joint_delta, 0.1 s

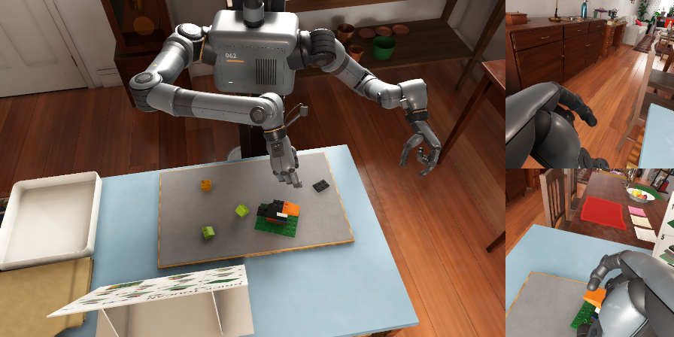R joints 91 33 -69 95 -114 70 -89, 495 174 173, -8 38 -92, 100 4 -7, 27, tips 17 17 109, 27 76 111, 6 44 75, -13 40 66. L joints -25 36 42 137 43 -73 71, 421 519 163, 59 -33 -74, -49 -87 -1, 26, tips 17 -17 123, 26 -76 125, 6 -44 75, -13 -40 67. Torso joints 561. Base. Camera 1116 147 1029, -59 -10 -80, -12 99 -3

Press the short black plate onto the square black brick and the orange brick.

R522462493484518503435487t501506497i500495497m500500498r500500499 L500500500500500500500499t500500500i500500500m500500499r500500500 B500500500
